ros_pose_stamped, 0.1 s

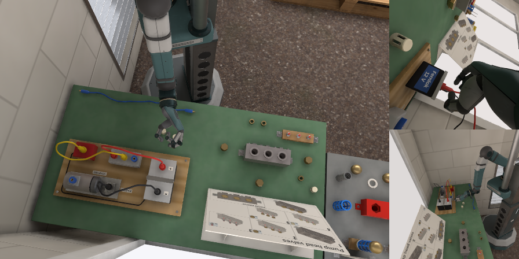R 169 568 129, 68 69 -25, -68 72 13, 12, tips 17 28 106, 17 65 107, 6 43 73. Base. Camera 127 849 1174, -7 -29 -96, -97 23 1
pose: {position: {x: 0.1691, y: 0.5683, z: 0.1289}, orientation: {x: -0.254, y: 0.748, z: 0.271, w: 0.550}}
gripper: {position: 0.0115}
thumb: {thumb_x: 0.0170, thumb_y: 0.0279, thumb_z: 0.1058}
index: {index_x: 0.0175, index_y: 0.0655, index_z: 0.1071}
middle: {middle_x: 0.0063, middle_y: 0.0433, middle_z: 0.0730}
base: {forward: 0.0000, left: 0.0000, turn_left: 0.000}

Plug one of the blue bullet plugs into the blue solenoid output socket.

pose: {position: {x: 0.1579, y: 0.5457, z: 0.1128}, orientation: {x: -0.236, y: 0.810, z: 0.261, w: 0.469}}
gripper: {position: 0.0133}
thumb: {thumb_x: 0.0170, thumb_y: 0.0269, thumb_z: 0.1068}
index: {index_x: 0.0173, index_y: 0.0669, index_z: 0.1084}
middle: {middle_x: 0.0063, middle_y: 0.0432, middle_z: 0.0748}
base: {forward: 0.0001, left: 0.0000, turn_left: 0.000}
